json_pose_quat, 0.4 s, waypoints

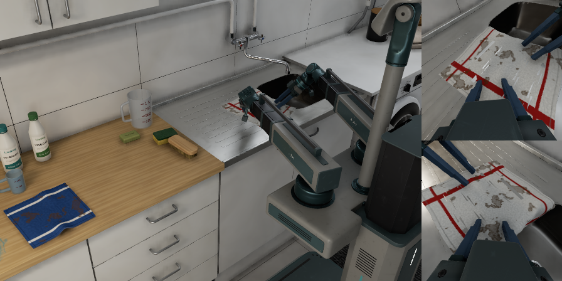R 652 -294 16, 43 52 -74, 77 -64 0, 48. L 680 -134 26, 46 -55 -70, -77 -64 0, 44. Camera -624 1175 1073, 64 -53 -55, -63 -78 0
{"right": {"position": [0.652, -0.294, 0.016], "rotation": [0.152, -0.845, -0.395, -0.328], "gripper": 0.048}, "left": {"position": [0.680, -0.134, 0.026], "rotation": [0.164, 0.835, -0.390, 0.351], "gripper": 0.044}}

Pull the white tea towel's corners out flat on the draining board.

{"right": {"position": [0.652, -0.294, 0.015], "rotation": [0.151, -0.845, -0.395, -0.328]}, "left": {"position": [0.680, -0.134, 0.023], "rotation": [0.161, 0.838, -0.391, 0.345]}}
